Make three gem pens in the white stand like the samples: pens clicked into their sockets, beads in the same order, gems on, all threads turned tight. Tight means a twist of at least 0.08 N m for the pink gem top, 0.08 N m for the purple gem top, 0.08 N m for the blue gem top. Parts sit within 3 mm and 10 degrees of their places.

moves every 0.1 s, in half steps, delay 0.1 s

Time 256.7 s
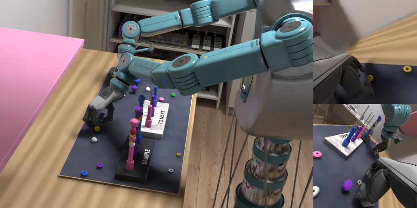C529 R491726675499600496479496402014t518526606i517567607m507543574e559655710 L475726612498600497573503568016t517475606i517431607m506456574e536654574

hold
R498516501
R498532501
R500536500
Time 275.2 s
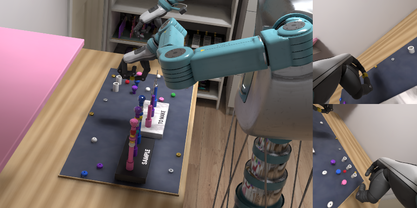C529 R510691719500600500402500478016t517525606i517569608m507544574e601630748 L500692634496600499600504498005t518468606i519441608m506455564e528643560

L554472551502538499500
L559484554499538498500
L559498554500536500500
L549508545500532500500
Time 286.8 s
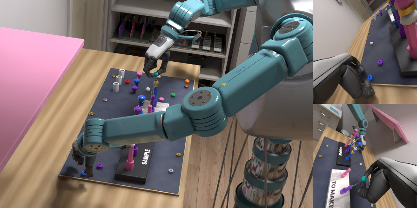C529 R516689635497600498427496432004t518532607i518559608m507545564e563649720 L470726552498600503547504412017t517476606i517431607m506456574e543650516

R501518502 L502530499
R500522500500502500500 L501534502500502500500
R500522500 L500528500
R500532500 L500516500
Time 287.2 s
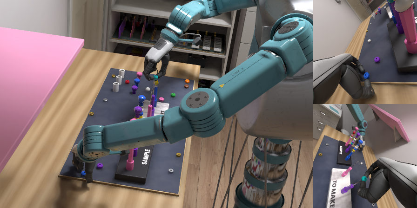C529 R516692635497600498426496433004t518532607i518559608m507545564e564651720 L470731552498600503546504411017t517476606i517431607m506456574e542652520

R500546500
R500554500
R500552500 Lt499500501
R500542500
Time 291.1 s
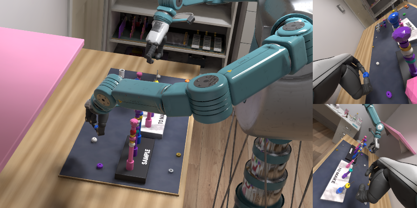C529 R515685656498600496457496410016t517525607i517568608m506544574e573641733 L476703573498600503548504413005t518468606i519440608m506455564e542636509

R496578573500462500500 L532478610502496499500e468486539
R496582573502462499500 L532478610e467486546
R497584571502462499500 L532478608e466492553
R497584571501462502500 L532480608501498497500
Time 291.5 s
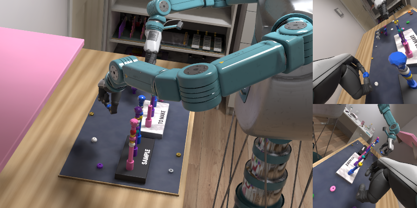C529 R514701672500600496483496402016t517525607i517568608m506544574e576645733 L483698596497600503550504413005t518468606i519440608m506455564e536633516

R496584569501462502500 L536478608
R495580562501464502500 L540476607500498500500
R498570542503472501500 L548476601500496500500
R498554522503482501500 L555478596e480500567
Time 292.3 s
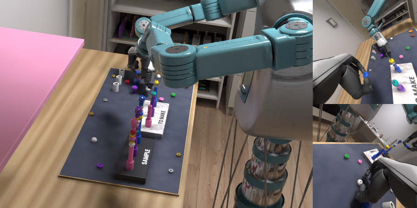C529 R514726689501600496518496402016t517525607i517568608m506544574e570654724 L504689638498600503552504415005t518468606i519440608m506455564e526633544

L562498561
L543508541500498500500t500499499i501505497
L524510521
hold
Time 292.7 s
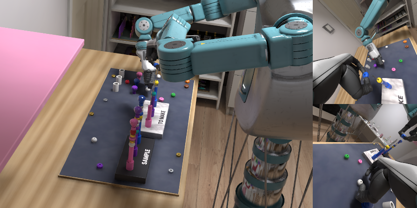C529 R514726689501600496517496402016t517525607i517568608m506544574e570654724 L517688651498600503554504416005t518468606i519440608m506455564e526636555

hold
hold
hold
R498516501 L499508498
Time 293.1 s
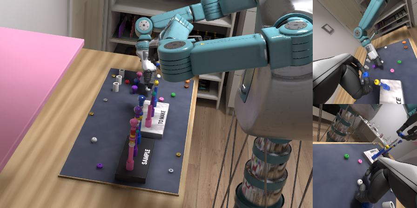C529 R514726689500600496517496402016t517525607i517568608m506544574e570654724 L519689652498600503554504416005t518468606i519441608m506455564e526637557

R496530502 L499518498
R497534499 L497522499
R500528500 L498524501
R500518500 L500534500e503512503
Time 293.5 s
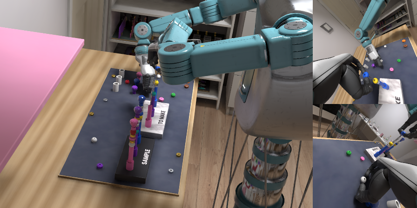C529 R513731689501600496517496402016t517525607i517568608m506544574e569656721 L518692652498600503554504416005t518468606i519441608m506455564e527638556

L502544499
L500542500
L500532500
hold
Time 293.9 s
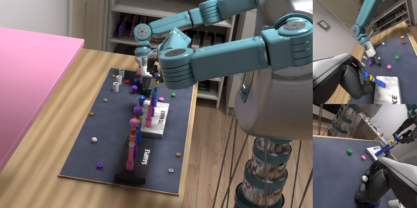C529 R513732689500600497517497402016t517525606i517568608m506544574e569657720 L518700652498600503554504416005t518468606i519441608m506455564e528642557

Rt500500501 L500504500
L498500501
Ri499500500
hold
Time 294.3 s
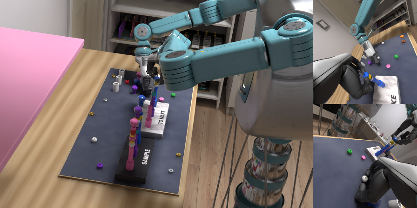C529 R513732689500600497517497402015t517525606i517568608m506544574e569657720 L519701652498600503554504416005t518468606i519441608m506455564e528643557

hold
hold
hold
Rt500505501i500495500 Lt500499500i500502499
Lt501500500i500501500
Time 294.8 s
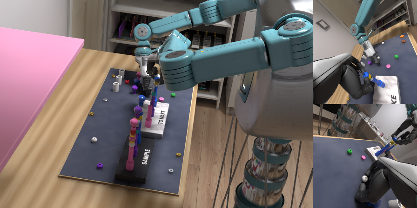C529 R513732689500600497517497402015t517526606i517568608m506544574e569657720 L519701652498600503554504416005t518468606i519441608m506455564e528643557

Lt500501500i500499500
Ri500495500 Lt500502500i500499500
Ri500495500 Lt499503500i500498500
Ri500495500 Lt499503500i500497500
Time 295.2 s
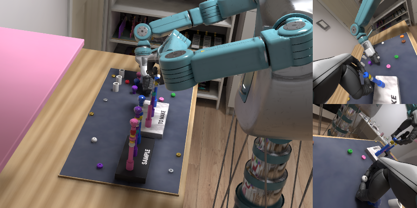C529 R513732689500600497517497402010t517528606i518563608m506544574e569657720 L519701652498600503554504416008t518470607i519439608m506455564e528643557

Rt500504500i500495500 Lt499507500i499492499m500501504
Rt501505500i501495500 Lt500504500m500500506
Ri501495500 Lm500500506
Rt500501499i500499499 Lm500500505
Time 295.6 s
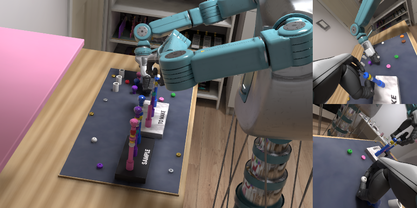C529 R513732689500600497517497402006t517530607i518558608m506544574e569657720 L519701652498600503554504416017t517476607i518432607m506456569e528643557

Rt500503498i500497498m500500498 Li499500500m500501504
Rm500500497
Rt500503499m500500497
Rm500500497 Lm500500501
Rm500500497
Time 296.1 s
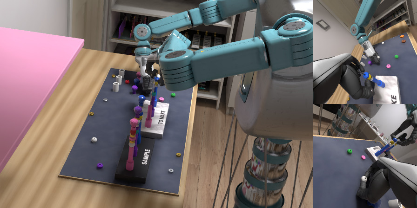C529 R513732689500600496517496402004t518532606i518558607m506544571e569657720 L518701652498600503554504416017t517476607i517431607m506457574e528643557

hold
Ri501496499m500500497
R502504499 L500496500
R502498499m500500497 L500476500
R502488499e503488512 L498450501
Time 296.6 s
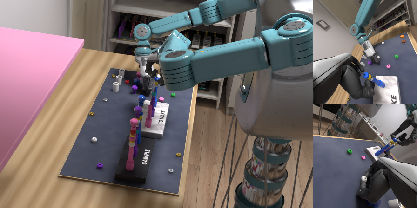C529 R513732689500600496517496402004t518532606i519558608m506544567e569657720 L519701652498600503554504416017t517476607i517431607m506457574e528643557

R502468499500508500500 L500424500
R500450496500518500500 L495414493
R503440481500528500500 L477440464499502498500e489456463
R505436465500536500500 L457478433e497470434
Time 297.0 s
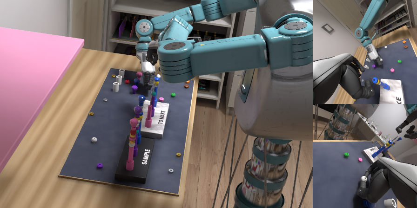C529 R513726689500600497511497401004t518532606i519559608m506544565e571654725 L518687651497600504554504416017t517476607i517431607m506457574e526636556

R506436452500540500500 L443508415500502500500
R508438447497540499500 L443524413500504500500
R511440443497538499500 L443530413
R511442442498538501500 L443530413
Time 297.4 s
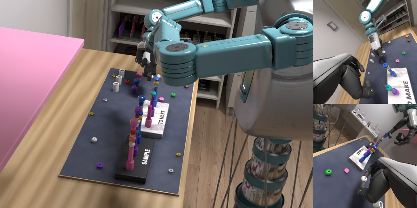C529 R514713680499600497484497401004t518532606i519559608m506544565e578648733 L507686636498600503552504415017t517476607i517431607m506457574e526632540

R510440440498540501500 L443530413500502500500
R510440440497540499500 L443530413e520496444
R511442442499540498500 L443528413500502500500e519492451
R509442442499538498500 L443528413e519494457
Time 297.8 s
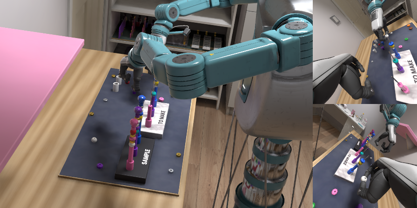C529 R516700667498600497457496410004t518532606i519559608m506544565e580644736 L495693618498600504551504414017t517476607i517431607m506457574e531633527

R509444444497538499500 L445530413498502501500
R507452448498538501500 L448530411
R504476464500532500500 L459530406500502500500
R502496478499522498500 L470528402500502500500
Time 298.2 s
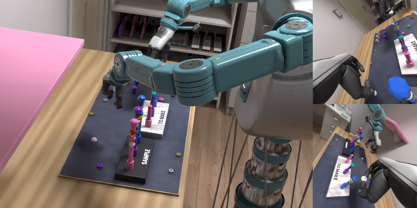C529 R518689656497600497434496425004t518532606i519559608m506544565e577643734 L484699599498600503550504413017t517476607i517431607m506457574e535633519

R503506490499512498500 L484528398
L496528396498504501500
L501534398
L501542407e531514470
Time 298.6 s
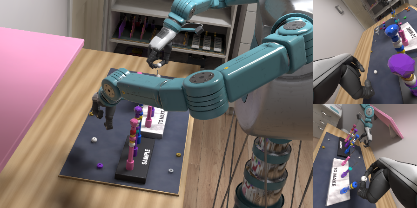C529 R519689653497600497427496432004t518532606i519559608m506544565e575645733 L480705578498600503548504413017t517476607i517431607m506457574e542636509

L500566431500502500500e518526491
L500586459500504500500
L500582485
L500560496
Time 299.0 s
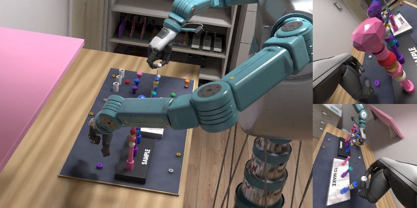C529 R519689653498600497427496432004t518532606i519559608m506544565e575645733 L480718563499600504547504412017t517476607i517431607m506457574e546642507

L500532500
hold
hold
L501500502
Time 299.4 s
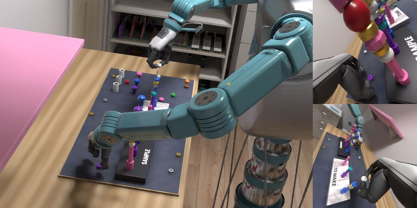C529 R519689653498600497427496432004t518532606i519559608m506544565e575645733 L480726562499600504546504411017t517476607i517431607m506457574e546647510

Rt500501500i500495497m500501499
R498504501 L500508500
R497510499 L500522500
R497516499 L502530499
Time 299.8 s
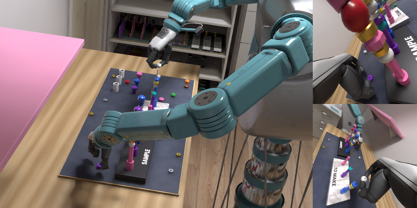C529 R519689653498600497427496432005t518532607i518558608m506545565e575645733 L480726562498600503546504411017t517476607i517431607m506457574e546647510

R498516501 L502532499
R500520500 L500522500
R500528500e504506498 L500512500
R500532500e504506498
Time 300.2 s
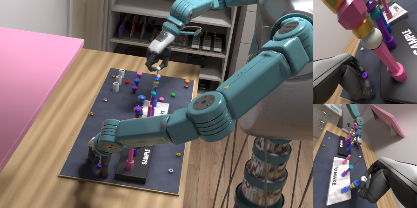C529 R518692653498600497427496432005t518532607i518558608m506545564e576647732 L480732562499600504546504412017t518476606i517431607m506457574e546650513

R498526501 Lt499500500
R500518500
hold
hold
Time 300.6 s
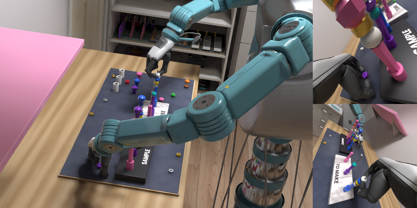C529 R518698653498600497427496432005t518532607i518558608m506545564e576648732 L480732562499600503546504412017t518475606i517431607m506457574e546650513

hold
Lt499499501
hold
Rt500501499i501498499 Lt500495501i501505500
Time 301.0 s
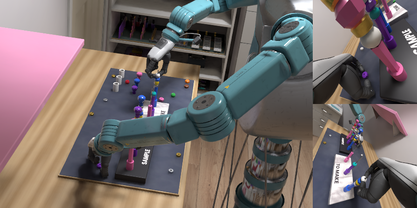C529 R518698653498600497427496432005t518532607i518558608m506545564e576648732 L480732562499600503547504412016t517475606i517431607m506457574e546650513

Rt500501500i500499500
Rt500499500i500501500
Rt500498500i500501500 Li500505500
Rt500497500i500502499
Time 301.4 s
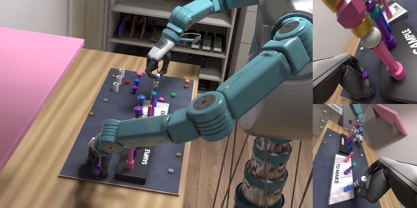C529 R518698653497600497427496432006t518531607i518559608m506545564e576648732 L480732562499600503547503412012t518474606i518435607m506457574e546650513

Rt500496500i500503499 Lt500497500i500505500
Rt499494500i499508499m500499504 Lt500496500i501505500
Rt499497499m500499506 Lt500496500i501505500
Rt499499499i499504500m500499507 Lt500497500i500501500
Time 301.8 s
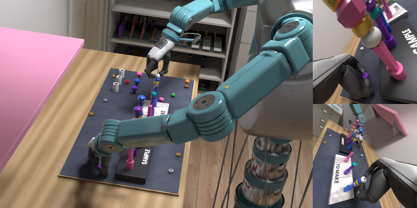C529 R518698653497600497427496432012t518527607i518563607m506545565e576648732 L480732562498600503547503412008t518472606i518440608m506457574e546650513

Rm500500506 Lt500498499i500501499m500500499
Rt500501500m500500504 Lt500497499i500503498m500500497
hold
Lt500497499i501505498m500500497
